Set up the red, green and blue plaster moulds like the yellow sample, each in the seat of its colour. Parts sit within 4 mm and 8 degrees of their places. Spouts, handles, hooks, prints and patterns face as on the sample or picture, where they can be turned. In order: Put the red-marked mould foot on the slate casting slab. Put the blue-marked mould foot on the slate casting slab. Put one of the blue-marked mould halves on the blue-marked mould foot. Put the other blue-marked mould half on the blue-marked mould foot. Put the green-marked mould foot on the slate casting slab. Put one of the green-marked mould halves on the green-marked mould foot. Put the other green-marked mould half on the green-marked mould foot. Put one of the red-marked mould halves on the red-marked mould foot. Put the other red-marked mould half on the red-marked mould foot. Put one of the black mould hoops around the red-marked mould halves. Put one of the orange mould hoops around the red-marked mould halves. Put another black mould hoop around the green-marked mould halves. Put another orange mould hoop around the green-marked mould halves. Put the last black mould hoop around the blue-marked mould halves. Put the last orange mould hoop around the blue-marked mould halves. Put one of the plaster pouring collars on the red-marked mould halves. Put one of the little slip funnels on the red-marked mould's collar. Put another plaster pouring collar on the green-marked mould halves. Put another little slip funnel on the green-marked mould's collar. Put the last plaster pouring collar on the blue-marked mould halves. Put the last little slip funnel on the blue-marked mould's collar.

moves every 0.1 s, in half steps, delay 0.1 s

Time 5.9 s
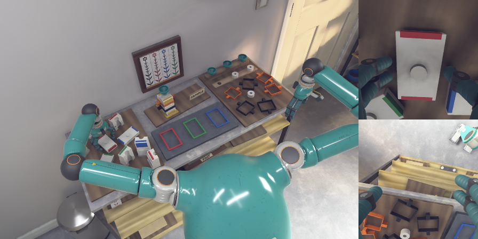C550 R614733451500600501427501431099t500441645i512557647m488557647e660701398 L387769444500600501569499572068t500543645i512458647m488458646e390702369

Lt500495500i500505500m500505500
Lt500495500i500505500m500505500
Lt500495500i500505500m500505500
Lt500499500i500505500m500505500
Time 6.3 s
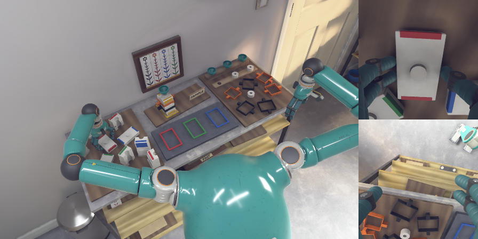C550 R614733451500600501427501431099t500441645i512557647m488557647e660701398 L387769444500600501569499572057t500537645i512463647m488463647e390702369

Li500501500m500501500
Lt500491499i500506499m500506499
Lt500482496i500512498m500512498
Lt500476494i500517497m500517497
hold
Lt500477494i500518496m500518496
L500496500
L500486500
L502470501
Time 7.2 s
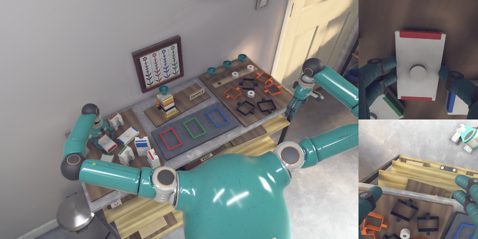C550 R614733451500600501427501431099t500441645i512557647m488557647e660701398 L387769444500600501569500572053t500535645i512465646m488465646e390702369

L507452505501502498500
L511440506
L518440510500504500500
L523446514499506502500
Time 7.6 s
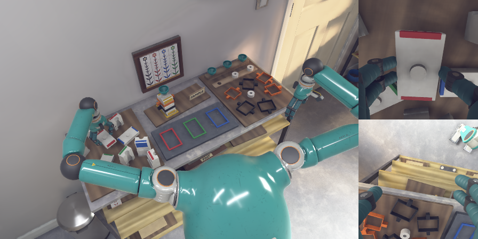C550 R614733451500600501427501431099t500441645i512557647m488557647e660701398 L388758445501600501570499571053t500535645i512465646m488465646e391700369

L529454519500506500500
L537460521500506500500
L546466525500508500500
L555472525500508500500e510486531
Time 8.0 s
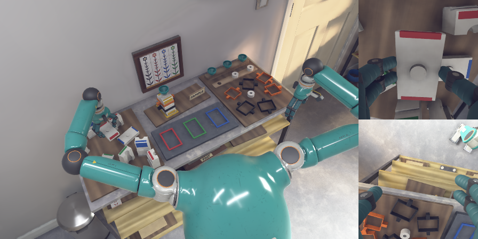C550 R614733451500600501427501431099t500441645i512557647m488557647e660701398 L397748450500600501574499567053t500535645i512465646m488465646e392698375

L563478526500506500500e512486534
L567484526500506500500e513486534
L574492524498508499500e513492534
L582496520500510500500
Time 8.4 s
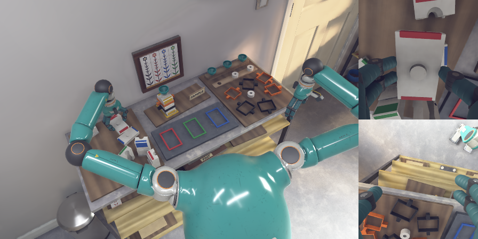C550 R614733451500600501427501431099t500441645i512557647m488557647e660700398 L409745455500600501577499564053t500535645i512465646m488465646e394696380

L594504516500510500500
L605510509500510500500
L608512501500512500500
L609514491501512498500e521490537
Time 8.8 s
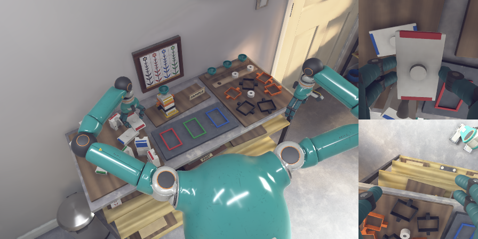C550 R614733451500600501427501431099t500441645i512557647m488557647e660700398 L430746457500600501582500557053t500535645i512465646m488465646e397695388

L608520482501512498500e519492532
L606522475500510500500e522492535
L595526472500510500500
L581528469500510500500
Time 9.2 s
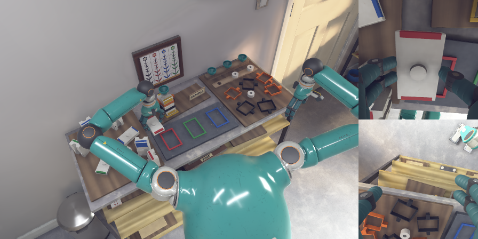C550 R614733451500600501427501431099t500441645i512557647m488557647e660700398 L453751453499600501586500550053t500535645i512465646m488465646e402694396

L566532470501508498500
L553536474499506497500
L536538481498504499500
L522540486
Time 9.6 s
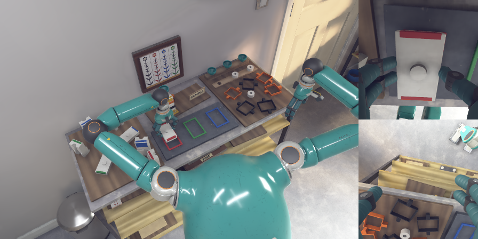C550 R614733451500600501427501431099t500441645i512557647m488557647e660700398 L466758447500600501589500545053t500535645i512465646m488465646e405694402

L509534493
L503526497
hold
L500504500
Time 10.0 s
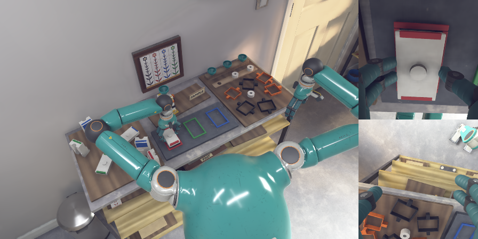C550 R614733451500600501427501431099t500441645i512557647m488557647e660700398 L468765445500600500589500545053t500535645i512465646m488465646e406697405

hold
hold
L499500502
L501502503
L501506503
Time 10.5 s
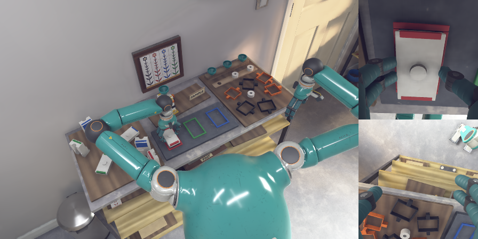C550 R614733451500600501427501431099t500441645i512557647m488557647e660700398 L468765446500600500589500545053t500535645i512465646m488465646e406698405

L500506500502500501500
L498506499e501496498
L498506499e501494498
L500504500
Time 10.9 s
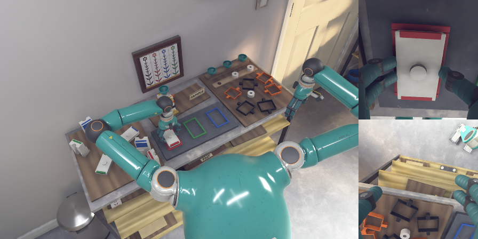C550 R614733451500600501427501431099t500441645i512557647m488557647e660701398 L468767446499600501589500545053t500535645i512465646m488465646e406698405

L502502501
L500504500
L500504500
hold
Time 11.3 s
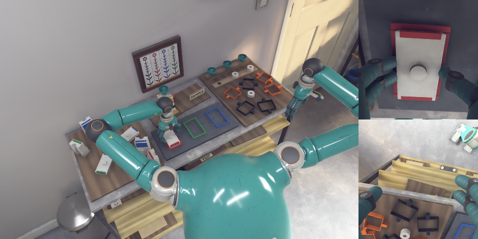C550 R614733451500600501427501431099t500441645i512557647m488557647e660700398 L468768446500600501589500545053t500535645i512465646m488465646e406698405

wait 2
L500500500t500488498i500509499m500509499
Lt500499500i500501500m500501500
Lt500502500i500499500m500498500
Lt500503500i500497500m500497500
Lt500503500i500496500m500496500
Lt500507500i500492500m500493500
Lt500515500i500485500m500485500
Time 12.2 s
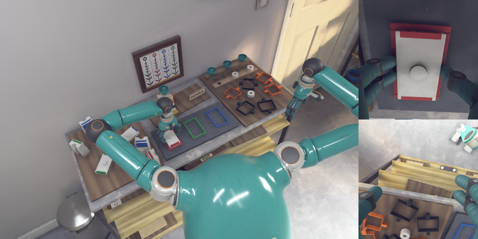C550 R614733451500600501427501431099t500441645i512557647m488557647e660700398 L468768446500600501589500545059t500539645i512462647m488462646e406698405

Lt500522500i500479500m500478500
Lt500523500i500478500m500478500
Lt500515500
Lt500508500
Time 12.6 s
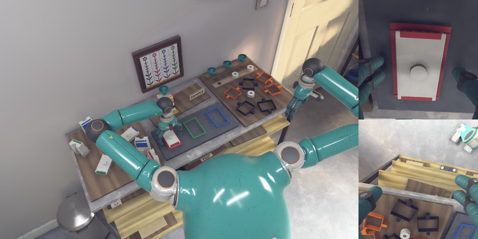C550 R614733451500600501427501431099t500441645i512557647m488557647e660700398 L468768446500600501589500545107t500563646i512439647m488439647e406698405

hold
hold
Lt500499500
hold
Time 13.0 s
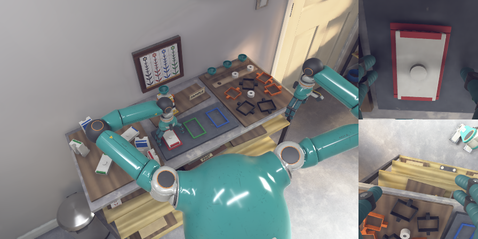C550 R614733451500600501427501431099t500441645i512557647m488557647e660700398 L468768446500600501589500545115t500567646i512435647m488435647e406698405

hold
L500490500
L499470502
L494458506
L487462514500498500500
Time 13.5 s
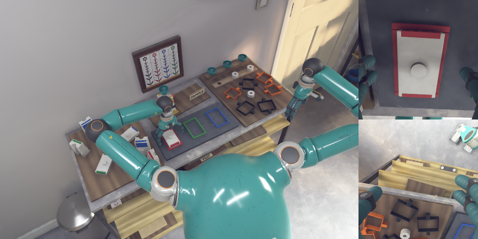C550 R614733451500600501427501431099t500441645i512557647m488557647e660700398 L468765446500600501589500545114t500566646i512435647m488435647e406697405

L479468522498496499500
L472472531498492499500
L462476536500490500500
L452482540500488500500
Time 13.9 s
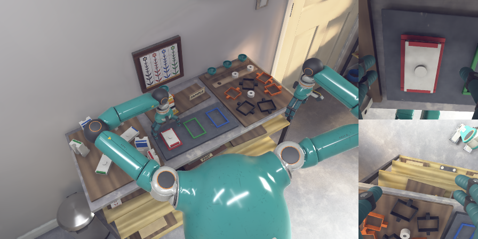C550 R614733451500600501427501431099t500441645i512557647m488557647e660700398 L464758451500600500588500548114t500566646i512435647m488435647e406695403

L441486541500486500500
L429490539500484500500
L417494532500484500500e485498476
L404498521500482500500
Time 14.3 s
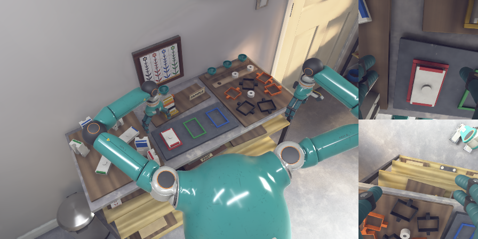C550 R614733451500600501427501431099t500441645i512557647m488557647e660700398 L452754459500600500582500557114t500566646i512435647m488435647e404696401

L398500507502480501500
L398506490500480500500
L408510479500482500500
L421514472499486502500
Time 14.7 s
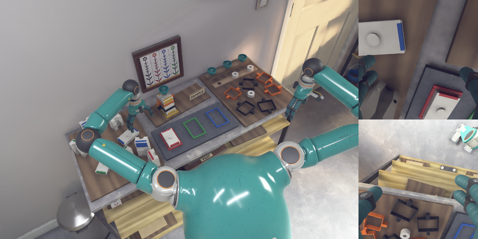C550 R614733451500600501427501431099t500441645i512557647m488557647e660700398 L430755461501600500574499568114t500566646i512435647m488435647e399697393

L438516472499488502500
L452520473500492500500
L469526481
L481530487
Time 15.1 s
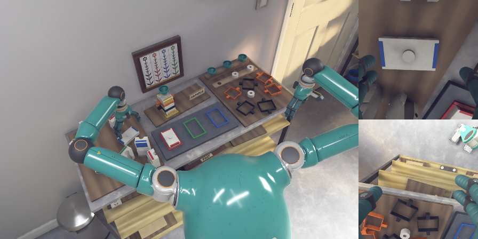C550 R614733451500600501427501431099t500441645i512557647m488557647e660700398 L416758455501600500567499574114t500566646i512435647m488435647e394699383

L491524495
hold
L500502500
hold
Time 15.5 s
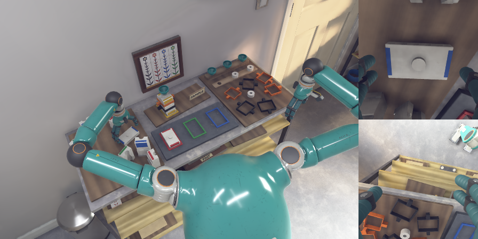C550 R614733451500600501427501431099t500441645i512557647m488557647e660700398 L414763454501600500567499574114t500566646i512435647m488435647e393700381

hold
L500514500499498502500
L500528500
L500530500
L500524500
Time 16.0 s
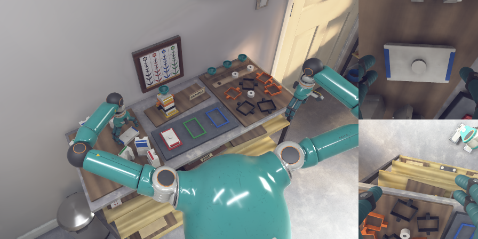C550 R614733451500600501427501431099t500441645i512557647m488557647e660700398 L414766454500600500566500575114t500566646i512435647m488435647e393701382

L500514500
hold
hold
hold
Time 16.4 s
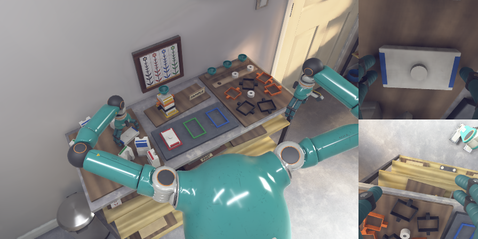C550 R614733451500600501427501431099t500441645i512557647m488557647e660700398 L414769454500600500566500575114t500566646i512435647m488435647e393702382

Lt500495500i500504500m500504500
hold
Li500504500m500504500
Lt500498500i500504500m500504500
Li500504500m500504500
Lt500498500i500504500m500504500
Lt500497500i500504500m500504500
Li500504500m500505500
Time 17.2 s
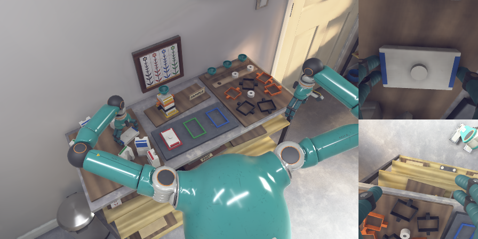C550 R614733451500600501427501431099t500441645i512557647m488557647e660700398 L414769454500600500566500575101t500560646i512442647m488442647e393702382

Lt500502500i500504500m500500499
Lt500496500m500503500
Lt500486501i500509501m500509501
Lt500476500i500515501m500517501
Lt500476500i500517501m500518501
L500498500t500474499i500520500m500520500
L500492500m500521500
L502480501
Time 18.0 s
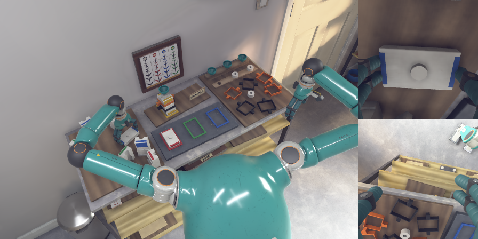C550 R614733451500600501427501431099t500441645i512557647m488557647e660700398 L414769454500600500566500575096t500558646i512445647m488445646e393702382

L508466503500498500500t500475500e504484499
L516456503500494500500
L528452505500490500500
L542456508500486500500
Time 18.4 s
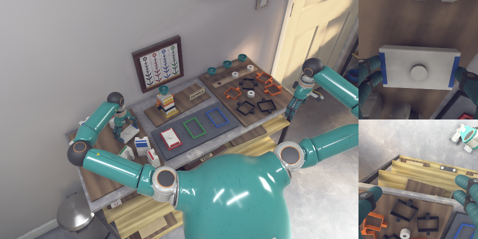C550 R614733451500600501427501431099t500441645i512557647m488557647e660701398 L415763454500600500565500576095t500557646i512445647m488445646e394699382

L557462512500482500500
L573468515500478500500
L587474518500474500500
L598480522500470500500
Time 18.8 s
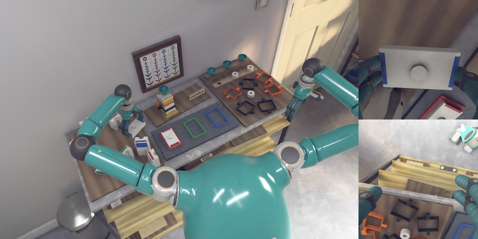C550 R614733451500600501427501431099t500441645i512557647m488557647e660701398 L429754457500600500552500585095t500557646i512445647m488445646e398696390

L605488522500468500500e537482559
L607492520500468500500e543478559
L607496520500468500500
L607498520500468500500
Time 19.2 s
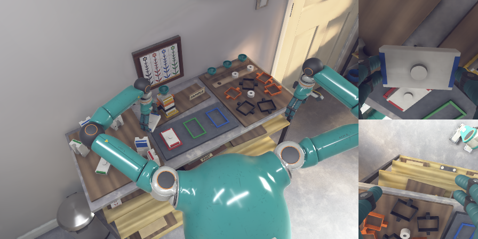C550 R614733451500600501427501431099t500441645i512557647m488557647e660700398 L449752461500600500534500594095t500557646i512445647m488445646e404693400

L608496523503468499500
L609498521501468498500
L607498520500468500500e573486559
L607498520500468500500e580484555
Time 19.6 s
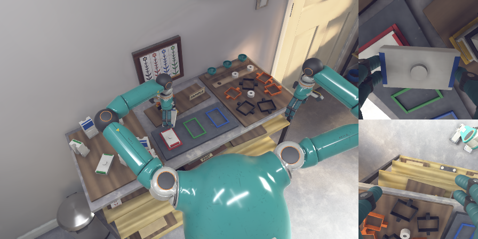C550 R614733451500600501427501431099t500441645i512557647m488557647e660700398 L475751465500600500508500600095t500557646i512445647m488445646e421691417

L607498522500468500500e582488550
L607500520500468500500e585494547
L607500520503468499500e589494542
L607502520503470499500e593498537
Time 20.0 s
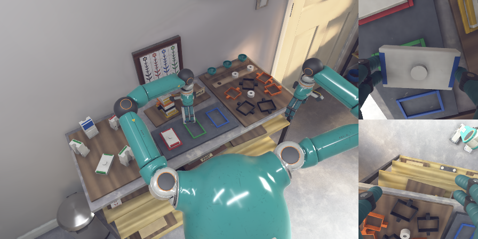C550 R614733451500600501427501431099t500441645i512557647m488557647e660700398 L495751469499600499487501599095t500557646i512445647m488445646e435689426

L603508521500470500500e597502532
L595516518500472500500
L583520516502474501500
L568526513501478498500
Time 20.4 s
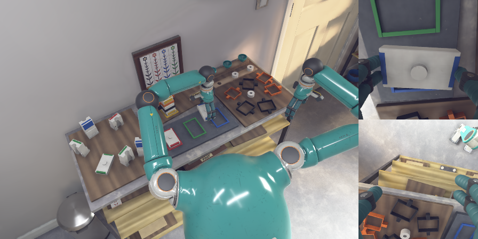C550 R614733451500600501427501431099t500441645i512557647m488557647e660700398 L517753474499600499465500594095t500557646i512445647m488445646e455689433

L550532509501486498500
L530540506
L516538503
L506530502
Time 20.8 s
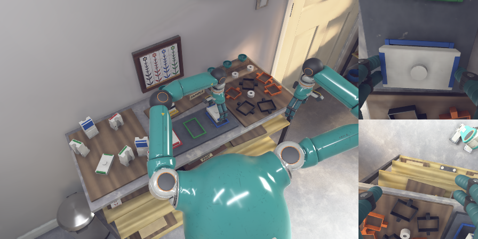C550 R614733451500600501427501431099t500441645i512557647m488557647e660700398 L529762476499600499455500589095t500557646i512445647m488445646e467695436

L500516500
hold
L500500500
hold
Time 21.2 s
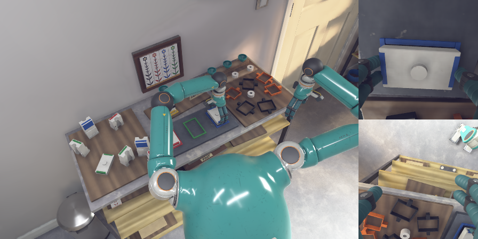C550 R614733451500600501427501431099t500441645i512557647m488557647e660700398 L529765476500600500455500589095t500557646i512445647m488445646e467696436

hold
L500502500
L502506501501500498500
L502508501
L500506500
L498506499
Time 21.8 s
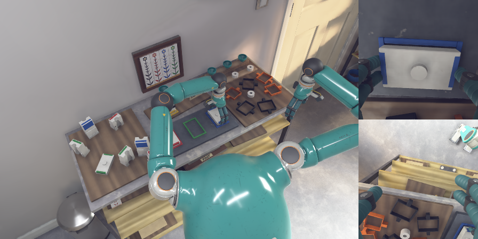C550 R614733451500600501427501431099t500441645i512557647m488557647e660700398 L530766476501600500455500589095t500557646i512445647m488445646e467697436

L500506500
L500504500
L500502500
L500502500
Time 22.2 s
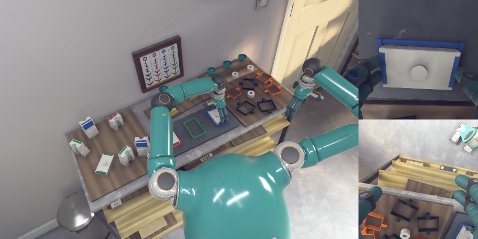C550 R614733451500600501427501431099t500441645i512557647m488557647e660700398 L530768476500600500455500589095t500557646i512445647m488445646e467698437

L500502500
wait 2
L500502500t500487501i500510501m500510501
Lt500499500i500500501m500500501
Lt500501500i500498500m500498500
Lt500503500i500497500m500497500
Lt500504500i500497500m500497500
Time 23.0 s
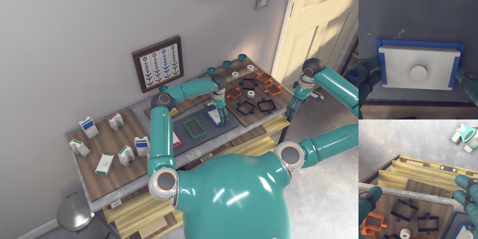C550 R614733451500600501427501431099t500441645i512557647m488557647e660700398 L529768476501600500455500589099t500559645i512443647m488443647e467698437

Lt500507500i500493500m500493500
hold
Lt500503500
hold
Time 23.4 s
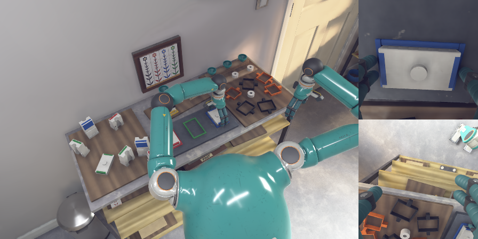C550 R614733451500600501427501431099t500441645i512557647m488557647e660700398 L529768476500600500455500589113t500566645i512436647m488436647e467698437

hold
L498488499
L494470500
L479458499500496500500
L455456497500488500500
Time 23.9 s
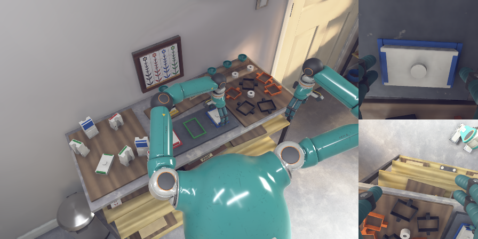C550 R614733451500600501427501431099t500441645i512557647m488557647e660700398 L529764476500600500455500589113t500566645i512436647m488436647e465695436

L428462494500478500500
L407468493500472500500
L397474492499468502500
L393476492497464501500
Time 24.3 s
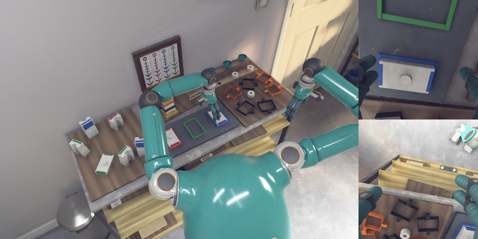C550 R614733451500600501427501431099t500441645i512557647m488557647e660700398 L512757475501600501441500580113t500566645i512436647m488436647e448689431

L394480493498464499500e420478462
L394484493500466500500
L393484490499466502500
L393486490499466502500
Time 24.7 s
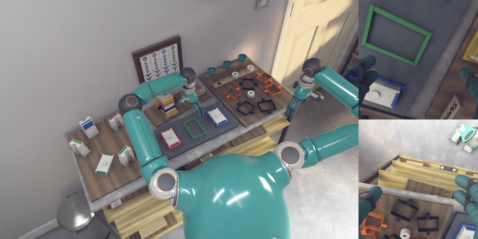C550 R614733451500600501427501431099t500441645i512557647m488557647e660700398 L492753474501600500424500565113t500566645i512436647m488436647e435686425

L394486493500466500500
L394486493500464500500
L393486492498464499500
L393486490497466501500
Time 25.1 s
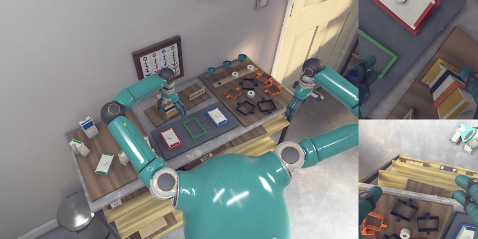C550 R614733451500600501427501431099t500441645i512557647m488557647e660700398 L466749472501600501408500539113t500566645i512436647m488436647e418686412

L393486490499466502500e456498451
L393484492499466502500
L394484493500466500500
L393486492500464500500
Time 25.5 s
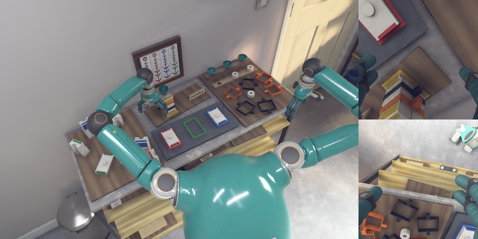C550 R614733451500600501427501431099t500441645i512557647m488557647e660701398 L446746470500600500402500518113t500566645i512436647m488436647e411686404

L393486490499464502500
L393486490499466502500
L394486493500466500500e482504473
L394486493500466500500e487500476
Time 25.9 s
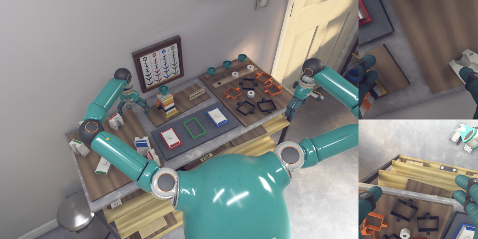C550 R614733451500600501427501431099t500441645i512557647m488557647e660701398 L423743468501600500400501492113t500566645i512436647m488436647e404688396

L395484491499466502500
L393484490499464502500
L394488493499464502500
L393488492499466502500
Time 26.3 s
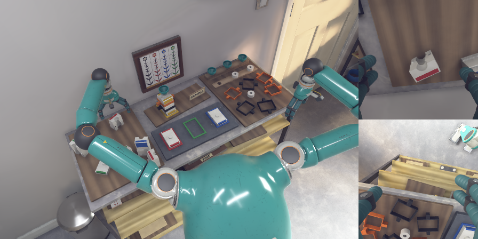C550 R614733451500600501427501431099t500441645i512557647m488557647e660700398 L397740466501600500407501463113t500566645i512436647m488436647e401690392

L395492491499466502500
L397494492501466503500
L405502492501470503500
L420510493500478500500
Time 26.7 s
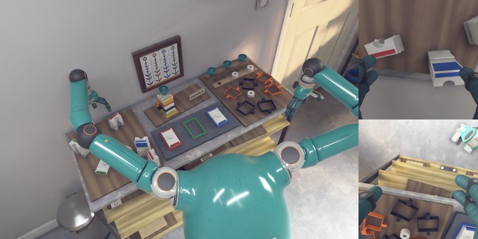C550 R614733451500600501427501431099t500441645i512557647m488557647e660700398 L377738465501600500418500443113t500566645i512436647m488436647e402692396

L440518496500486500500
L463526498
L482524498
hold
